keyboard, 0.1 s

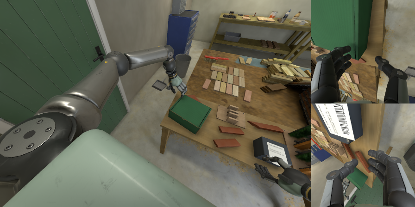R 526 578 91, 0 75 67, -36 62 -70, 24, tips 0 -22 145, 23 20 147, 0 20 147, -23 20 147. L 172 552 557, 39 92 -11, -71 37 60, 60, tips 0 40 145, 23 -38 146, 0 -38 147, -23 -38 147. Base. Camera 671, 0 77 63, 100 0 0

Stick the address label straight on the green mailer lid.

R> d22 r1 s10 i2 q1 x1
